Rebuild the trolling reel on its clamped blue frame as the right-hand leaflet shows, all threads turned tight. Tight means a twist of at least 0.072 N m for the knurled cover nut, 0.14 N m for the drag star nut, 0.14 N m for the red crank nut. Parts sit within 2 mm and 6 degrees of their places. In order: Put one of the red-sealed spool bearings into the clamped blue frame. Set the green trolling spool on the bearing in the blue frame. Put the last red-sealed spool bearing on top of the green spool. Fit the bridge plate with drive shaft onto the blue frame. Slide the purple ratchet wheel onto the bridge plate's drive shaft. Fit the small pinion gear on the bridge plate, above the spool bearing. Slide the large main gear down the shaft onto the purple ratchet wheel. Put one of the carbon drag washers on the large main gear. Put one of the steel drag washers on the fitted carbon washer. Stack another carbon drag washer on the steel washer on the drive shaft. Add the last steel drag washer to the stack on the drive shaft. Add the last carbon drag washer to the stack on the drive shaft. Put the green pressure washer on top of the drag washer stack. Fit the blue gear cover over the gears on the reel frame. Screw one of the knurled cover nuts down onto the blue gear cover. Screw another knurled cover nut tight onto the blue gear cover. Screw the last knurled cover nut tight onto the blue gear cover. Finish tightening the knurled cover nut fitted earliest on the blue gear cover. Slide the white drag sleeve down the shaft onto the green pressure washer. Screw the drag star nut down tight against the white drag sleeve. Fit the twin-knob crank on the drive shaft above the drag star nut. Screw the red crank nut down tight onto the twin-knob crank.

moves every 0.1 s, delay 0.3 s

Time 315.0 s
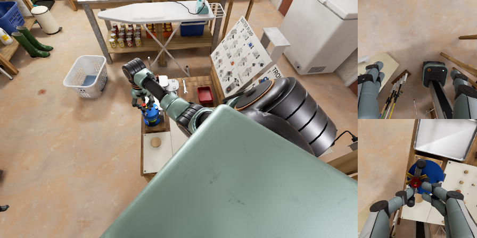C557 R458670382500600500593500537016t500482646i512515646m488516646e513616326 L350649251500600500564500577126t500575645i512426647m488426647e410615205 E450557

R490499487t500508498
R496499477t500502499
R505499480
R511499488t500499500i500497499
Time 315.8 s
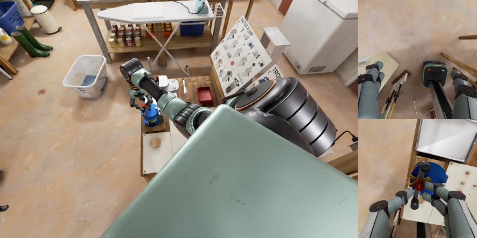C557 R455670380500600500593500537016t500484645i512518647m488516646e512617323 L350649250500600500564500576126t500575645i512426647m488426647e410615205 E450557

hold
hold
R506499504
R509499510
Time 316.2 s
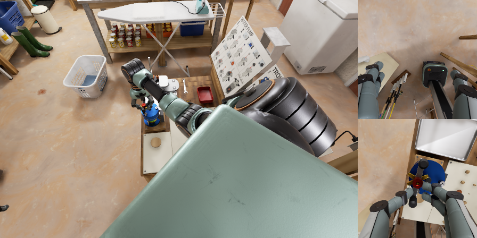C557 R456670380500600500593500537015t500483646i512516647m488516646e512617323 L350649250500600500564500576126t500575645i512426647m488426647e410615205 E450557

R505499516
R498499519
R491499515
R488499504t500507497
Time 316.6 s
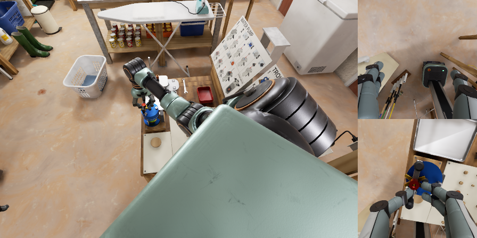C557 R458670382500600499593500537017t500482646i512515647m488516646e513616326 L350649251500600500564500576126t500575645i512426647m488426647e410615205 E450557

R490499487t500507497
R496499477t500502499
R504499476
R511499482499500500500t500499501i500498499
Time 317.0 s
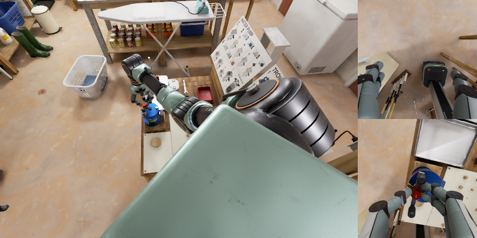C557 R454670385500600500593500537016t500483645i512515647m488517647e509614326 L350649250500600500564500576126t500575645i512426647m488426647e411615204 E450557

R514499495i500493498
R513498512i500493498
R507500521i500498500
R498500522
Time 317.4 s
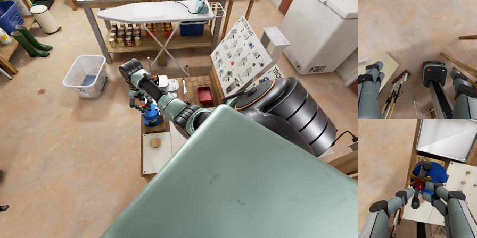C557 R455670378500600500593500537016t500484645i512518647m488516646e513618323 L350649250500600500564500576126t500575645i512426647m488426647e410615204 E450557

R491499515i500501500
R488499504t500507498
R490500487t500507498
R495498477t500502499
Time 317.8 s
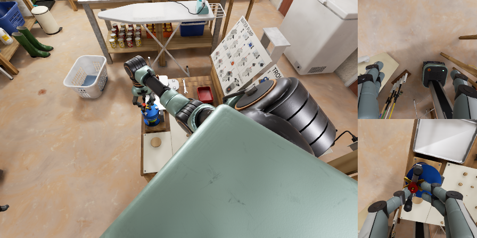C557 R456669386500600500593500537021t500477647i512515647m488516646e510613329 L350649251500600500564500576126t500575645i512426647m488426647e410615206 E450557

R505498480
R512499488t500499500
R511499494i500493498
R507499499500498500500i500494499
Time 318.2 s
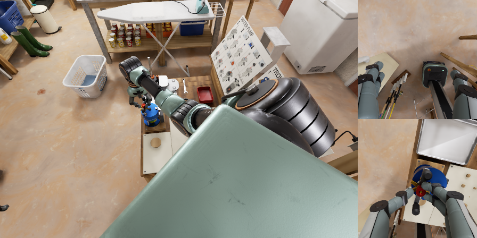C557 R453669381500600501593500537018t500484645i512521648m488517647e510616323 L350649250500600500564500576126t500575645i512426647m488426647e410615204 E450557

R503499504500487500500i500498500
R501500507500475500500
R499500508500469500500i500501500
R498499507500470500500
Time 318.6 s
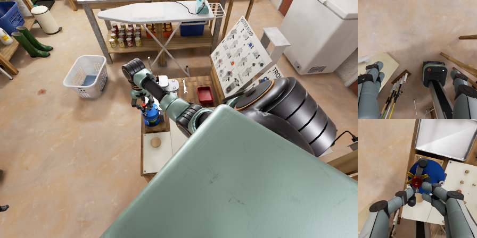C557 R457670380500600500590500544015t500483645i512515646m488516646e513617324 L350649251500600500564500576126t500575645i512426647m488426647e410615205 E450557

R498498504500481500500
R500499500500492500500
R501499499
hold
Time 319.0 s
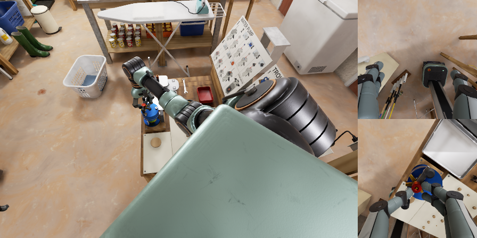C557 R456670383500600500568500573015t500483645i512516646m488516646e511615325 L350649250500600500564500576126t500575645i512426647m488426647e410615204 E450557

hold
hold
R500499498i500496500m500495500
hold
R500499498i500496500m500495500
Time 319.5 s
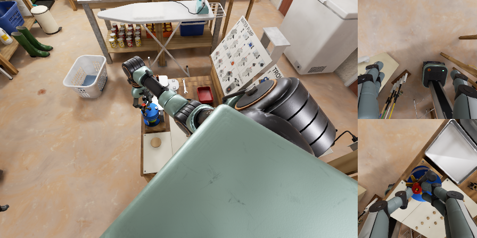C557 R456670383500600500566500575016t500483645i512516646m488516646e511615326 L350649250500600500564500576126t500575645i512426647m488426647e410615205 E450557

R500499498i500501500m500495500
Rm500495500
Rm500495500
Ri500498499m500499500
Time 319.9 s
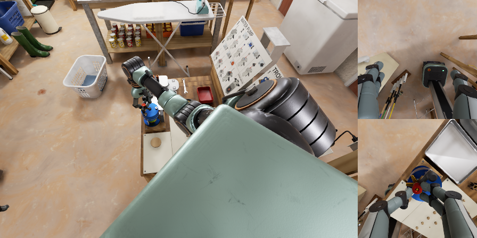C557 R455670383500600500566500575012t500483645i512515647m488510647e511615325 L350649250500600500564500576126t500575645i512426647m488426647e410615204 E450557

Rt500508497i500491497m500495497
Rt500516493i500485494m500490494
Rt500520490i500481492m500486492
R501498499500501500500t500512495i500486495m500494497
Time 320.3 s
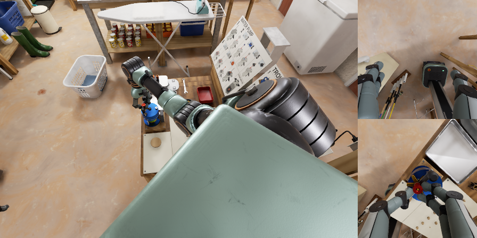C557 R455670383500600500566500575006t500486644i512515647m488504645e511615325 L350649250500600500564500576126t500575645i512426647m488426647e410615205 E450557

R501498499500507500500t500505498i500490497m500503502
R501498499500513500500t500507497i500488496m500503502
R500498499500516500500t500505498i500490496m500503502
R500499499500517500500
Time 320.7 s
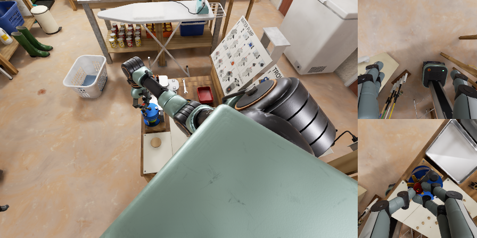C557 R455670383500600500569500573002t500487644i512515647m488498642e511615325 L350649250500600500564500576126t500575645i512426647m488426647e410615205 E450557

R500499499500517501500
R500498499500517501500t500508497i500489496m500499499
R500498499500517500500t500510496i500487495m500497498
R500499499500516500500t500512495i500485495m500496498
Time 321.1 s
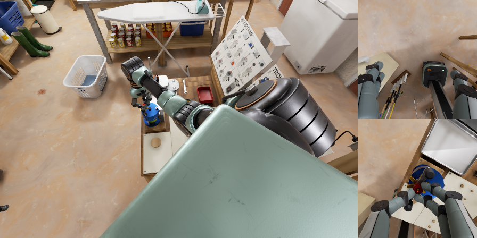C557 R455670382500600500584500554003t500487644i512514647m488500643e511615325 L350649250500600500564500576126t500575645i512426647m488426647e410615205 E450557

R500499499500512500500t500514494i500484494m500495498
R501499499500509500500t500516492i500482492m500495497
R501499499500507500500t500516492i500480491m500495497
R501499499500506500500
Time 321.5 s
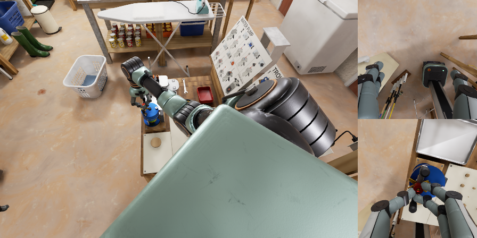C557 R455670382500600500594501535001t500488644i512515647m488498642e511615325 L350649250500600500564500576126t500575645i512426647m488426647e410615205 E450557

R501498499500505500500
R501498499500506500500
R501499499500506500500
R501499499500506500500
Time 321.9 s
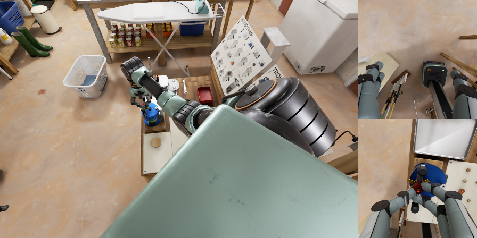C557 R454670382500600500596500527000t500488644i512515647m488496641e510615325 L350649250500600500564500576126t500575645i512426647m488426647e410615205 E450557

R501498499500506500500
R501498499500506500500
R501499499500506500500
R501499499500506500500
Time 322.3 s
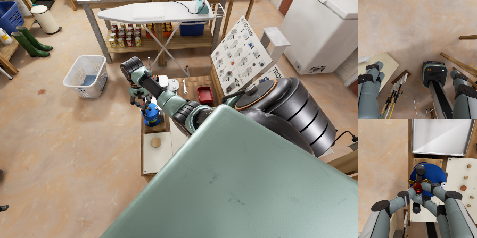C557 R454670382500600500598500519000t500488644i512515647m488496641e510615325 L350649250500600500564500576126t500575645i512426647m488426647e410615205 E450557

R501499499500499500500
hold
hold
hold
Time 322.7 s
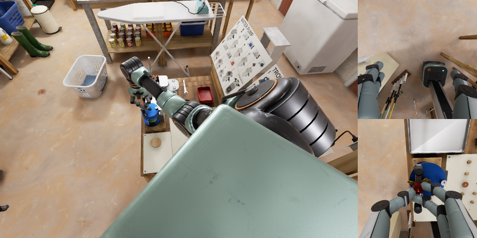C557 R454670382500600500599500516000t500488644i512515647m488496641e510615325 L350649250500600500564500576126t500575645i512426647m488426647e410615205 E450557

hold
R501498499500504501500
R501498499500508501500
R501499499500510500500
R501499499500510500500
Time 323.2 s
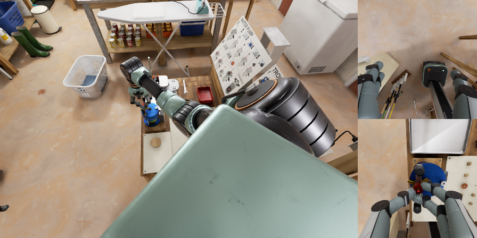C557 R454670382500600500599500515000t500488644i512515647m488496641e510615325 L350649250500600500564500576126t500575645i512426647m488426647e410615205 E450557

hold
hold
R501499499500501500500
hold
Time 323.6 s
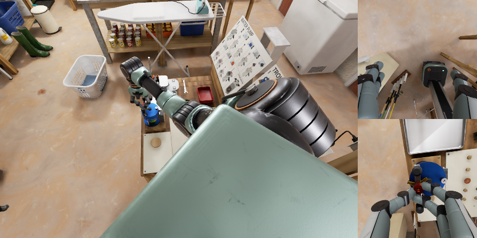C557 R454670382500600500600500503000t500488644i512515647m488496641e510615325 L350649250500600500564500576126t500575645i512426647m488426647e410615204 E450557

Rt500512495i500485494m500497499
R501498498t500504498i500495498m500499499
R502496499t500499500i500501500m500501500
R502487499t500498500i500502500m500502500
R502475499t500497500i500503500m500504500
R501461501t500496500i500504500m500506501
R501455502t500486501i500511500m500520504
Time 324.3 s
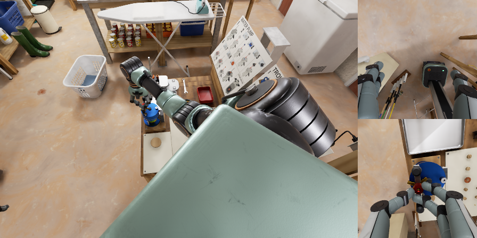C557 R454667382500600500600500502004t500486644i512517647m488498641e510615325 L350649250500600500564500576126t500575645i512426647m488426647e410615204 E450557

R501461503t500479501i500518500m500525505
R502474503t500473501i500524500m500531505
R502486501t500472501i500527500m500533503
Rt500477500i500522499m500531501
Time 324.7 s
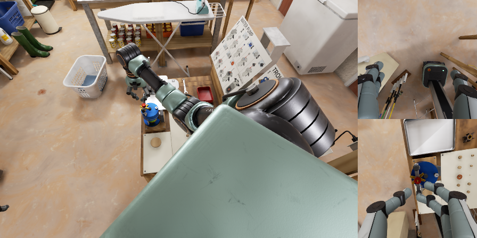C557 R454652383500600501600500502030t500473645i512527647m488514645e510613329 L350649250500600500564500576126t500575645i512426647m488426647e410615205 E450557

Rt500487499m500523499
Rt500495499
hold
hold
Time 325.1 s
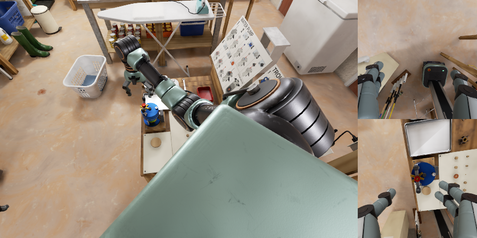C557 R455649384500600500600500502091t500444646i512554647m488550648e510612329 L350649250500600500564500576126t500575645i512426647m488426647e410615205 E450557

hold
hold
hold
hold
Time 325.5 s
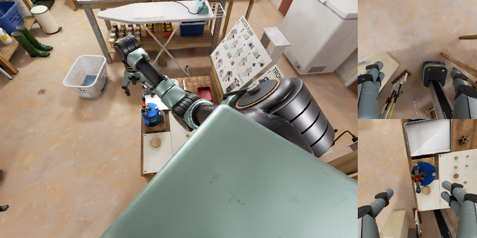C557 R455649384500600500600500502095t500443645i512556646m488555647e509612329 L350649250500600500564500576126t500575645i512426647m488426647e410615205 E450557

hold
hold
hold
hold
